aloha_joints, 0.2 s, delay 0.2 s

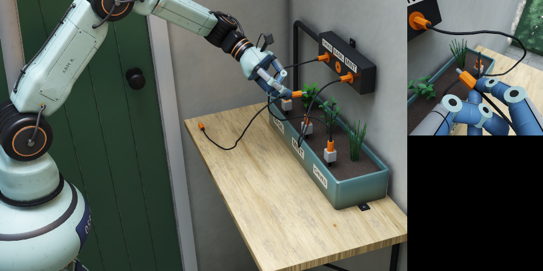R joints -29 33 88 -77 63 -122, 632 108 246, 61 -62 -49, -79 -44 -43, 16, tips 0 28 102, 9 5 148, -9 5 148. Torso joints 291. Camera 402 -1213 985, 0 84 -54, 99 -6 -8
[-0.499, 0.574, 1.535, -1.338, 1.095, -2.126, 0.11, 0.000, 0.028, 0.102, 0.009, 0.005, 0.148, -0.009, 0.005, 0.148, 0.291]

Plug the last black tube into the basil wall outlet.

[-0.518, 0.704, 1.248, -1.381, 1.119, -2.466, 0.00, 0.000, 0.028, 0.102, -0.005, 0.003, 0.141, 0.005, 0.003, 0.141, 0.291]
